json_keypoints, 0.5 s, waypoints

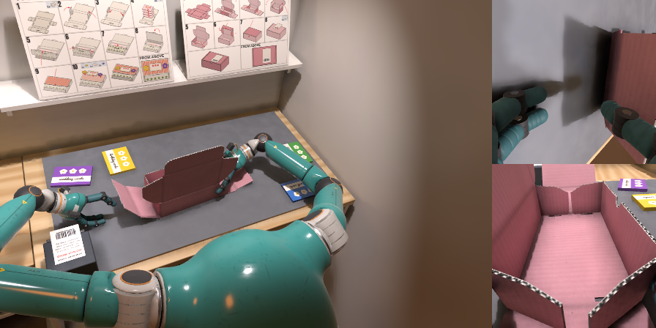R 548 -128 53, -6 93 -37, 100 6 0, 126, tips 0 -83 141, 12 78 144, -12 78 145. L 514 233 50, 6 -77 -64, 5 -64 77, 51, tips 0 35 145, 12 -34 146, -12 -33 146. Base. Camera -293 276 1024, 60 -40 -69, -44 -89 13
{"right": {"points": [554.7, -239.2, 96.7, 474.8, -132.3, 52.7, 620.6, -123.2, 52.8], "thumb": [0.0, -82.8, 141.2], "index": [11.5, 78.3, 144.2], "middle": [-11.5, 77.6, 144.8]}, "left": {"points": [506.8, 324.9, 126.3, 515.6, 210.2, 77.1, 512.3, 255.2, 22.5], "thumb": [0.0, 34.6, 145.0], "index": [11.5, -33.6, 146.2], "middle": [-11.5, -33.0, 146.4]}, "base": [0.0, 0.0, 0.000]}

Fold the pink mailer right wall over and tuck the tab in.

{"right": {"points": [554.8, -239.2, 95.8, 475.0, -132.3, 51.7, 620.8, -123.2, 51.8], "thumb": [0.0, -77.5, 144.2], "index": [11.5, 76.7, 145.1], "middle": [-11.5, 75.0, 145.8]}, "left": {"points": [512.7, 249.7, 185.5, 522.1, 133.3, 136.9, 517.6, 185.5, 76.6], "thumb": [0.0, 38.3, 145.0], "index": [11.5, -37.3, 146.2], "middle": [-11.5, -37.8, 146.4]}}
